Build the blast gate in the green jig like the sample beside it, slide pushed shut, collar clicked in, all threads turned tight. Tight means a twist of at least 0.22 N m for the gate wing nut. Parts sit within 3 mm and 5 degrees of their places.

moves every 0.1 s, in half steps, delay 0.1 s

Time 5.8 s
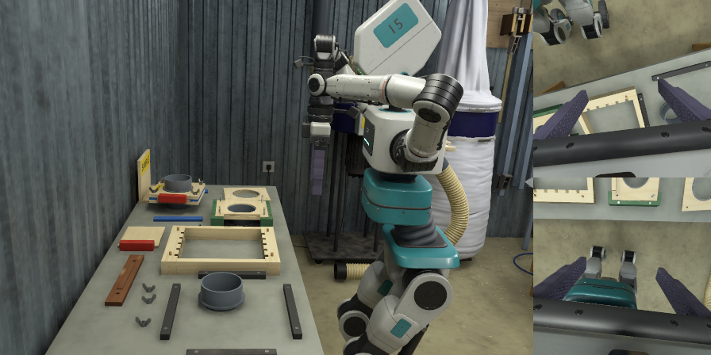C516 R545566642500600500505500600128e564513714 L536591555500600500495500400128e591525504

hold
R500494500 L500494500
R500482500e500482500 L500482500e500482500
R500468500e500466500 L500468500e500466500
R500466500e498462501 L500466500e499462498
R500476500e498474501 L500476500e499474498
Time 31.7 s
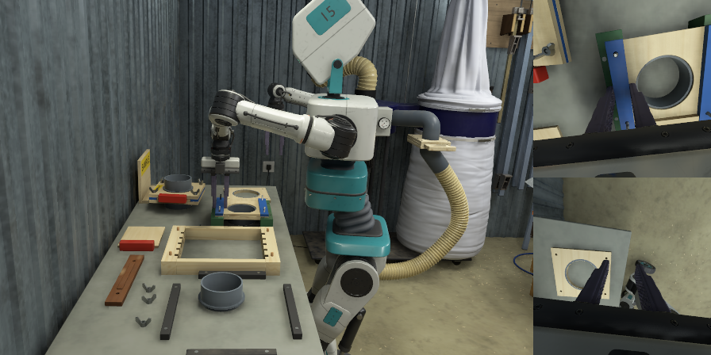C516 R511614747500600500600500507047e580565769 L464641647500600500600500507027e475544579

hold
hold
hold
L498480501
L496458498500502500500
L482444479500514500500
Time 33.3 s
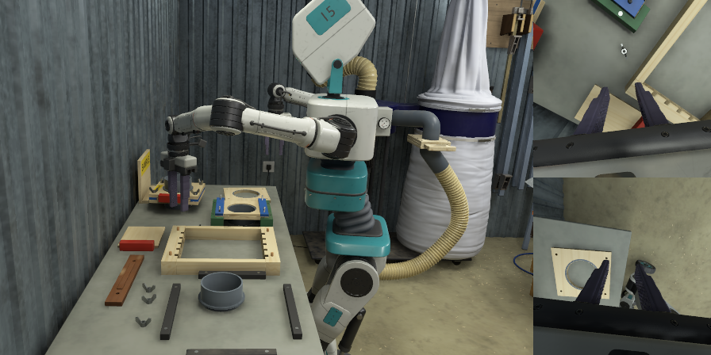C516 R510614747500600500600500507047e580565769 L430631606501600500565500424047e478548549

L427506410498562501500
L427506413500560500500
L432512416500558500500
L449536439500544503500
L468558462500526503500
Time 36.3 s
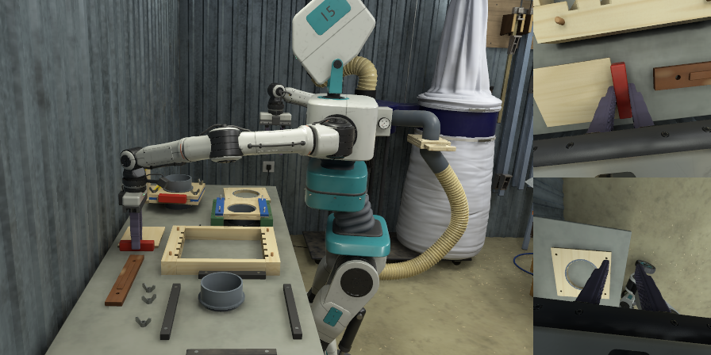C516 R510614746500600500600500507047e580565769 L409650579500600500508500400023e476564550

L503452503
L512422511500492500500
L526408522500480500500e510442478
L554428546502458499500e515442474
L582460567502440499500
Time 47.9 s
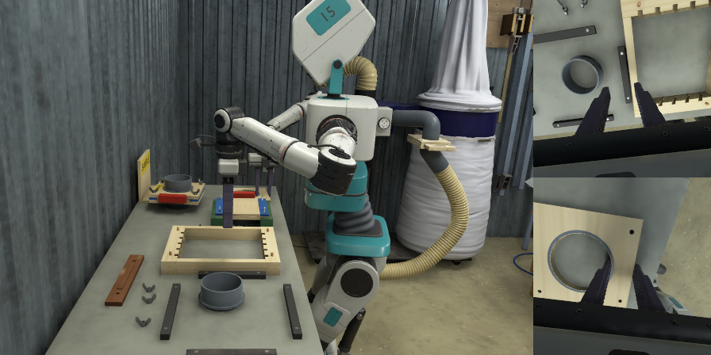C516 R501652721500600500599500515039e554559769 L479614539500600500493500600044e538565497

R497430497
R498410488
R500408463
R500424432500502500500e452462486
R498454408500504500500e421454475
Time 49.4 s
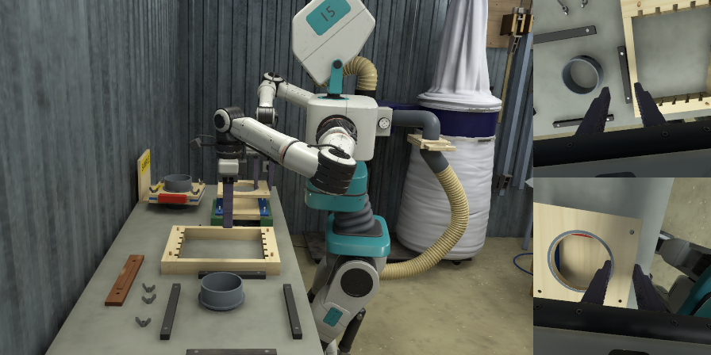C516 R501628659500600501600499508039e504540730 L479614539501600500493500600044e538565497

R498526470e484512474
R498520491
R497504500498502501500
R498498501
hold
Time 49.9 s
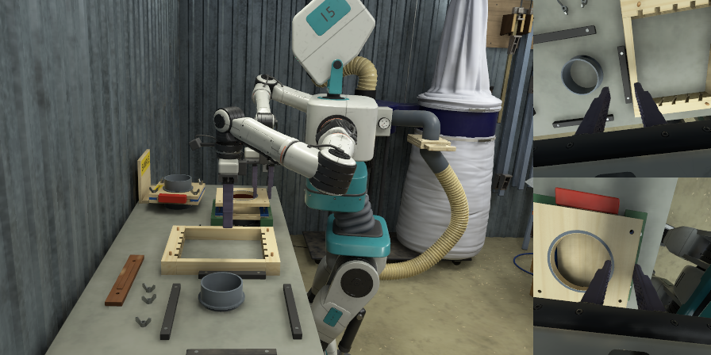C516 R500631650501600500600499507039e499542721 L479614539501600500493500600044e538565497

R500500500
R500504500498500501500
R500508500
hold
R501502502
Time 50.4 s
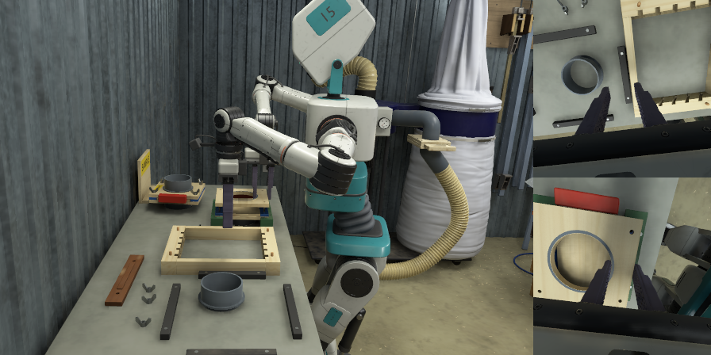C516 R500632650500600499600500507039e499542722 L479614539500600500493500600044e538565497

hold
hold
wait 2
R498498501498502501500
hold
hold
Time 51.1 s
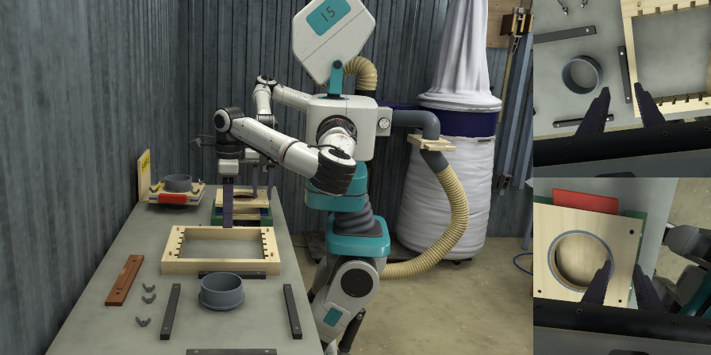C516 R500633650500600499600500506039e499542722 L479614539500600500493500600044e538565497

hold
R500498497
hold
hold
hold
R500512500
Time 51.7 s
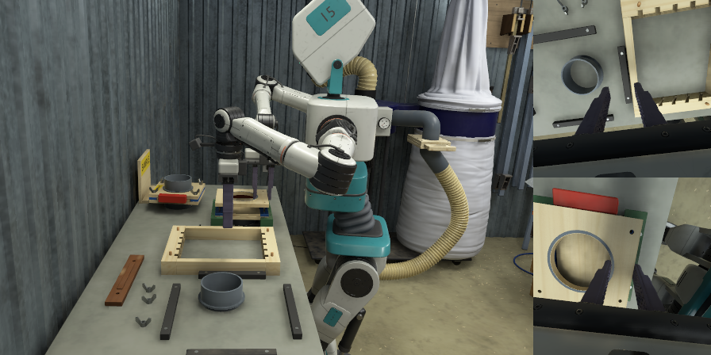C516 R500632650500600499600500506039e499542722 L479614539500600500493500600044e538565497

R500522500
R500524500
R500522500502500499500
R500514500
hold
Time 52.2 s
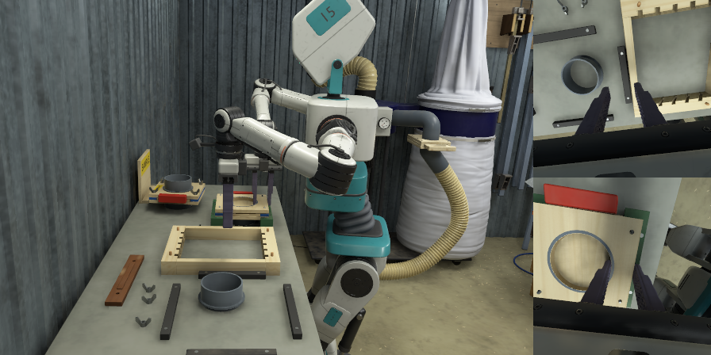C516 R500638650501600500600500506039e498546721 L479614539500600500493500600044e538565497

hold
R500500500500500500521
hold
hold
hold
hold
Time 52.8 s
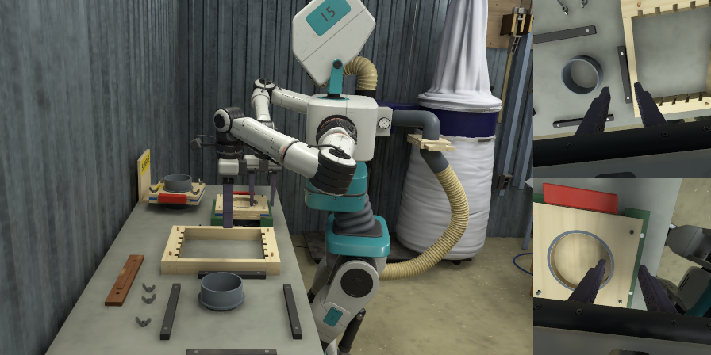C516 R500638650500600500600500506060e498546721 L479614539500600500493500600044e538565497

hold
R500478503 L500514484500506500540
R501456510 L499530467500514500540
R506454547 L499542452500518500540
R509462589 L500550440500522500540e540522498
R511470613 L500554438500526500540
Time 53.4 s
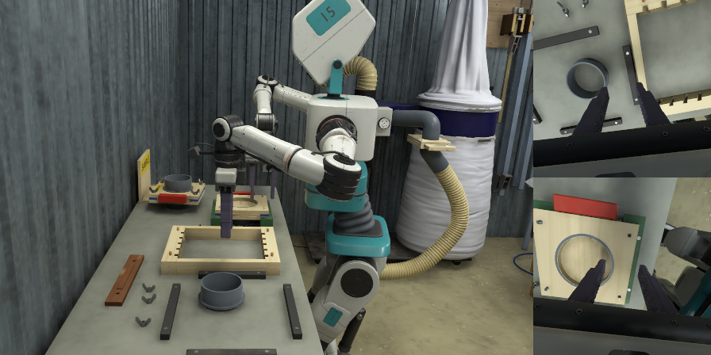C516 R501630657500600500600500506060e505541733 L479621531501600500503500600071e545570496

R512476620e594496612 L499554436498526501540
R515480623e610506609 L499556436498524501525
R515480623e621514597 L498554439498524501500
R514480626 L497542450498520501500
R514478626 L499530464498514501500
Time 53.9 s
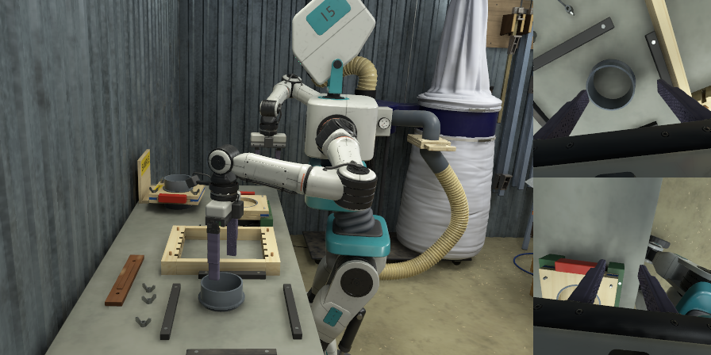C516 R504623690500600499600500506060e536544761 L479636514501600500526500596125e552574497

R513478625 L500516482498508501500
R512480626 L500504494
R512480626 L500500500500500500500
R512480626
R512480620
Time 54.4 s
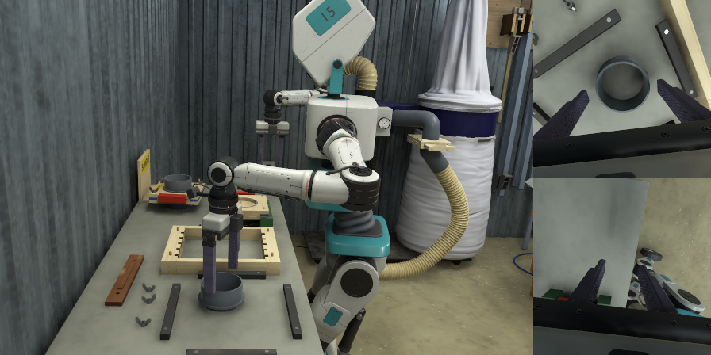C516 R508618720500600498600500506060e564556770 L479639510500600500531500595125e553574497

R512482610
R509486586
R506490560
R501494533
hold
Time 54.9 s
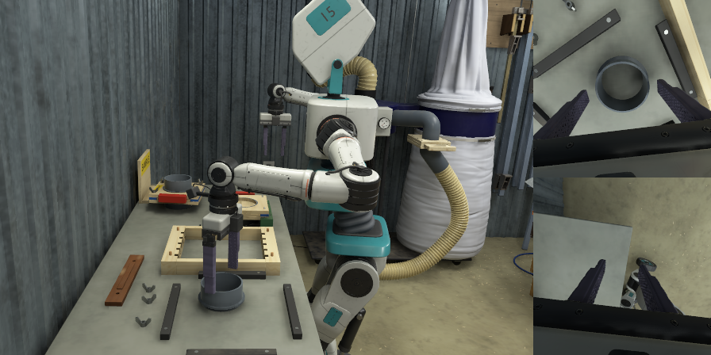C516 R511614746500600499600500506060e580564769 L479639510500600500531500595125e553574497

hold
hold
L498512501
L498526501
L500536500
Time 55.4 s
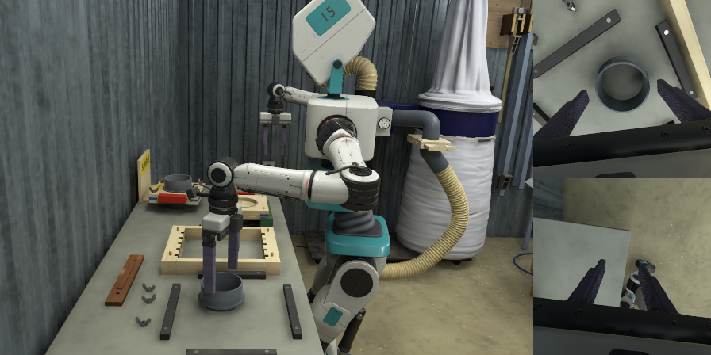C516 R510614746500600500600500506060e580564769 L479640510500600500531500595125e552574497

L500538500e503486497
L500534500e496486498
L500526500e499490498
L500516500
hold
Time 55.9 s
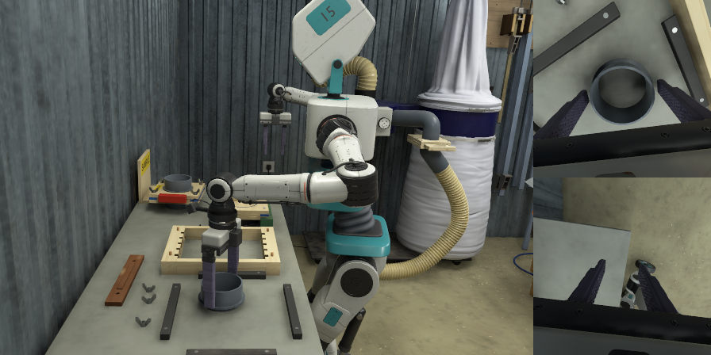C516 R510614746500600500600500506060e580563769 L479649510500600500531500595125e552571496

hold
L500498500501500502460
L500498500500500500460
L500500500500500500460
hold
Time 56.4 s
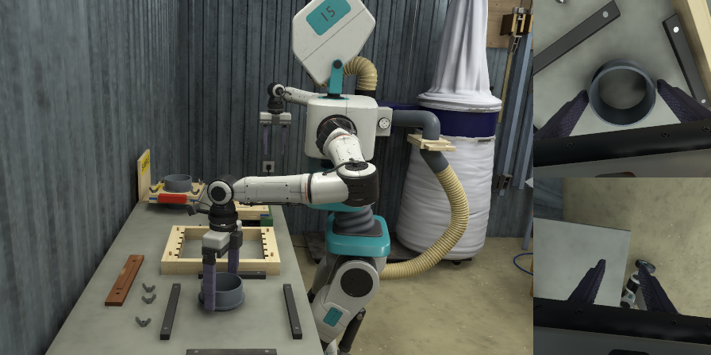C516 R510614746500600500600500506060e580563769 L479649510500600500531500595125e552571496

L500500500500500500460
L500500500500500500490
L500500500500500500490
L500500500500500500490
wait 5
L500478500
L500454503
L500426516
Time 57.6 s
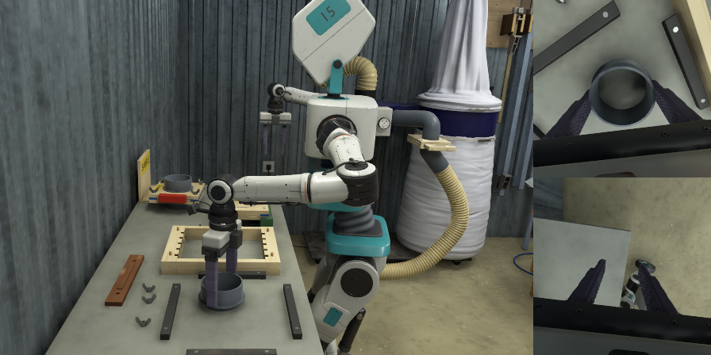C516 R510614746500600500600500506060e580563769 L479646510500600500531500595101e552571496

L501412533
L502432568500502500500
L502462602e463488500
L504484620500504497500e448480500
L503494622502504499500e436468501
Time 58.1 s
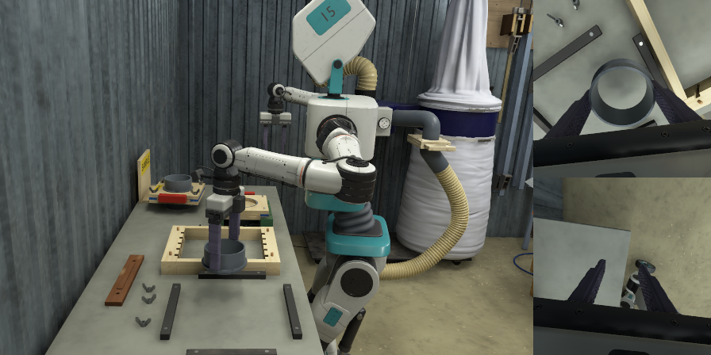C516 R510614746500600500600500506060e580563769 L479630525499600500532501595101e549570496

L503498625502504499500
L503496625503504500500
L503496625503504500500
L503498625e394444539
L503496625503504500500e387440558
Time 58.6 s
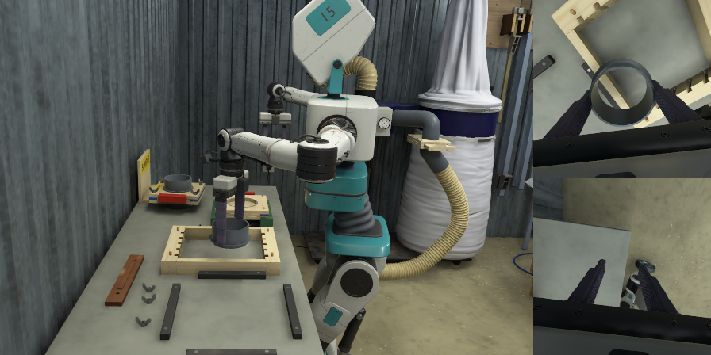C516 R510614746500600500600500506060e580563769 L480629558500600499536501593101e526559499

L503496625e390446568
L503496625503504500500e392454586
L503496625e398462599
L502496626502504499500e407466607
L503498628e418476613
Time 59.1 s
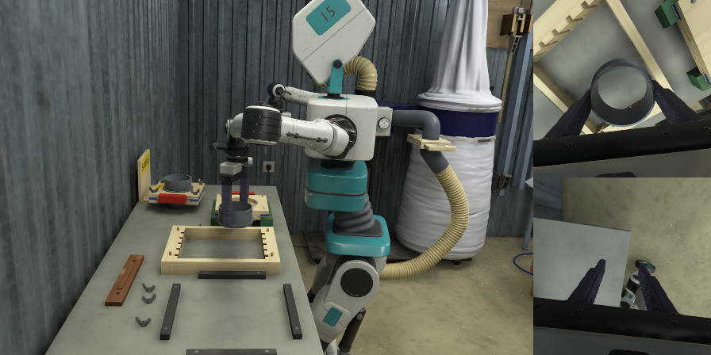C516 R510614746500600500600500506060e580563769 L481628591500600499538501592101e496544520

L503496628503504500500e433480619
L503496628e445488619
L502496626503502500500e457494620
L502496626503504500500e468498618
L502496621503504500500e480500613
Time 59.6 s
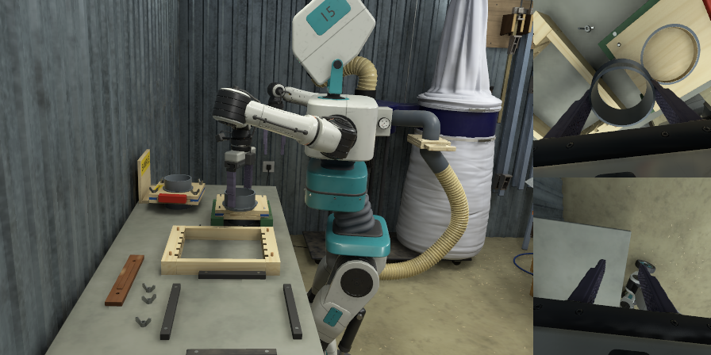C516 R510614746500600500600500506060e580563769 L482627625501600499541501591101e478540554

L502498608e490504600
L499512574503502500500
L498524538
L497520515
hold
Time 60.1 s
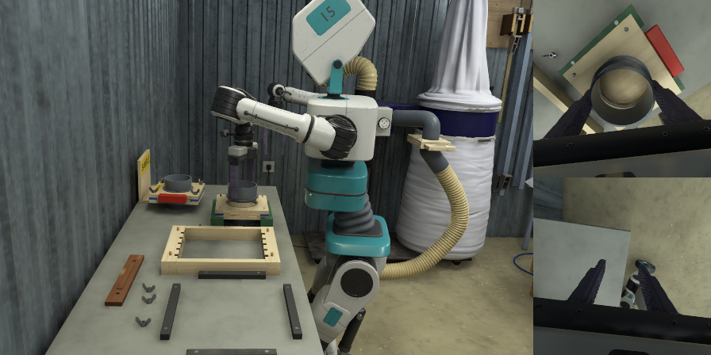C516 R510614747500600500600500506060e580563769 L483629648501600499544500590101e475542576

hold
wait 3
L499498498
hold
hold
hold
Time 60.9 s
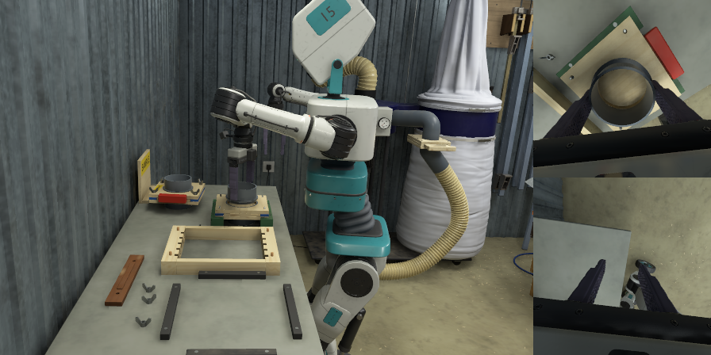C516 R510614746500600500600500506060e580563769 L483630648500600500544500590101e475542576

L500504500
L500512500
L498518501
L500522503
L501514502
hold
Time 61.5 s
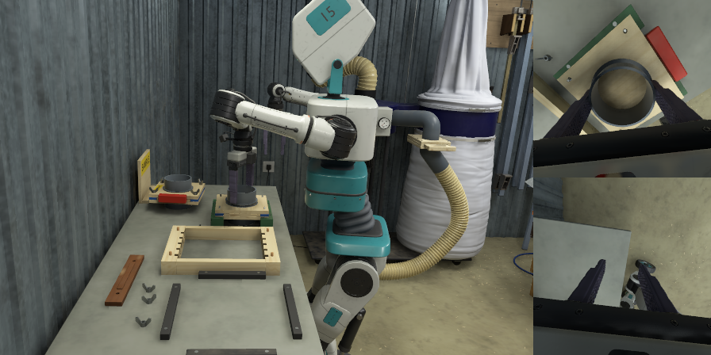C516 R510614746500600500600500506060e580563769 L482633649500600500544500590101e475544577

hold
L500508500
L500516500
L500524500
L500530500
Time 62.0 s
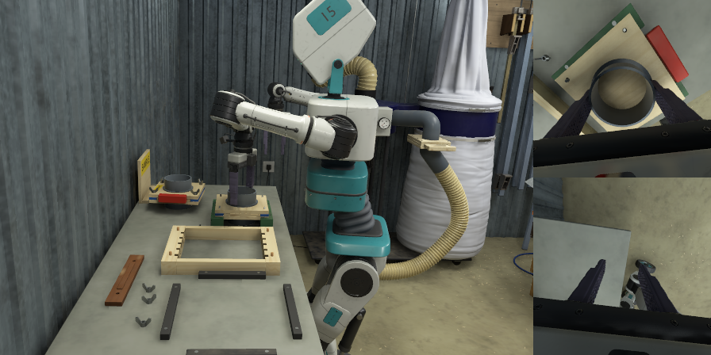C516 R511613746500600500600500506060e580563769 L483634649500600500544500590101e475545577

L499532498
L500528500
L500520500
L500510500
L500500500
L500492500
